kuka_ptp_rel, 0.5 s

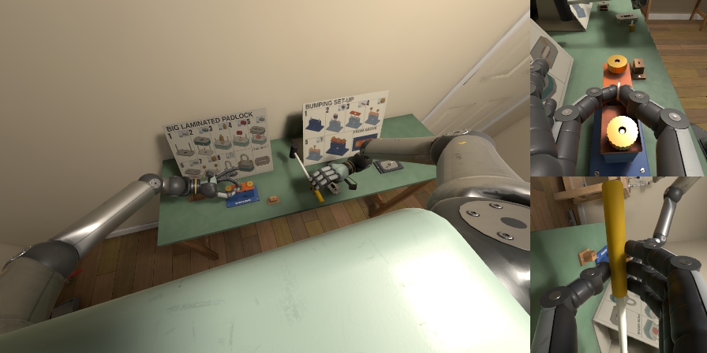R joints 58 59 -109 64 -41 87 6, 393 -310 968, -16 98 -13, 7 14 99, 12, tips 0 -16 145, 23 14 146, 0 14 146, -23 13 146. L joints 42 36 -69 78 -44 32 109, 484 -7 952, -10 -94 -33, -99 12 -5, 0, tips 0 7 143, 23 -77 146, 0 -6 145, -23 -78 145. Torso joints 888. Base. Head -16 58. Camera 120 -21 1600, 50 -15 -85, -28 -96 0

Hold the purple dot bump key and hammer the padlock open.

R: PTP_REL {A1 3.45, A2 -8.95, A3 -3.65, A4 -12.59, A5 2.78, A6 -3.15, A7 9.18}
R: GRIP(0.0)
L: PTP_REL {A1 -0.09, A2 0.12, A3 0.08, A4 0.33, A5 0.05, A6 -0.18, A7 0.09}
